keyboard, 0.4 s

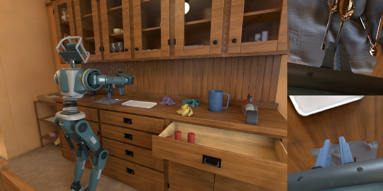R -255 309 1699, 0 100 0, -53 0 -85, 18. L -407 371 1766, 0 100 0, 58 0 82, 7. Base. Camera 599, -1 20 98, 100 3 0

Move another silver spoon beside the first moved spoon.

L> a18 f6 s11 x2
